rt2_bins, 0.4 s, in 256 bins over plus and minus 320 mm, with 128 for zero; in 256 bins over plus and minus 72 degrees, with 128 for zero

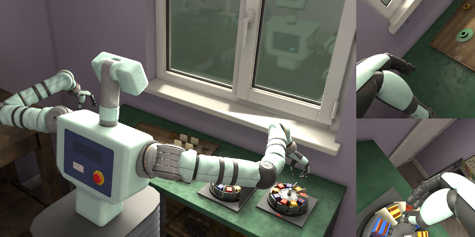R 567 -522 884, 0 -2 -100, 13 -99 2, 13, tips 13 26 105, 20 52 105, 5 52 105. L 356 458 970, 0 0 -100, -100 0 0, 81, tips 13 10 103, 18 -89 104, 3 -90 105. Base. Camera -662 -787 1782, 72 50 -49, 58 -82 1

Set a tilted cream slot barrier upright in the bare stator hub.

0 128 127 128 128 131 158 214 128 128 128 128 128 128 128 128 128 128 128 128 128 128 128 0 128 128 128 128 128 128 128 128 128 128 128 128
